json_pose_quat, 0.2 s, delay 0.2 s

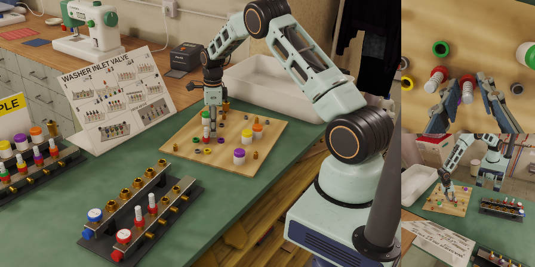R 589 -212 43, -1 0 -100, 65 -76 0, 32. Base. Camera -152 758 765, 54 -66 -52, -78 -63 -1
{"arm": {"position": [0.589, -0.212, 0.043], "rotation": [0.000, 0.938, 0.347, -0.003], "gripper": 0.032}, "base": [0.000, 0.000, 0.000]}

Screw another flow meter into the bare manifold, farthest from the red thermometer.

{"arm": {"position": [0.588, -0.212, 0.043], "rotation": [-0.001, 0.938, 0.347, -0.003], "gripper": 0.000}}
